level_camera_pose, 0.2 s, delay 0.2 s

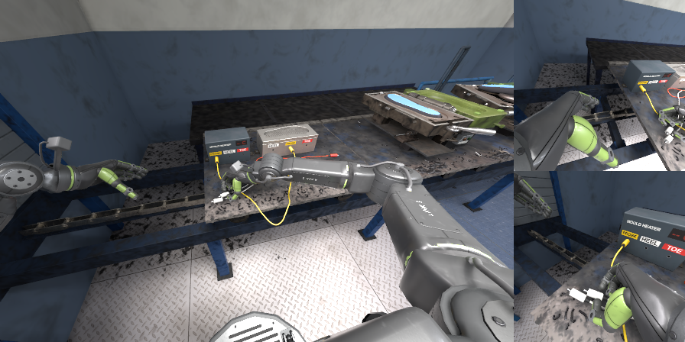R -111 475 403, -45 85 -27, -52 0 85, 10, tips 18 29 106, 18 63 108, 6 43 74, -10 40 66, -22 39 59. L -356 371 364, 66 74 13, 29 -9 -95, 96, tips 15 12 123, 21 -106 124, 4 -106 125, -13 -107 122, -28 -104 102. Base. Camera 474, 0 66 75, 100 0 0
R472619351455585473448500585010t500500500i500500500m500500500r500500500l500500500 L411593341566574513529491405096t500500500i500500500m500500500r500500500l500500500 B500500500

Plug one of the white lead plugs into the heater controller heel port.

R472619350455585473448500585006t499500501i501492500r499501500
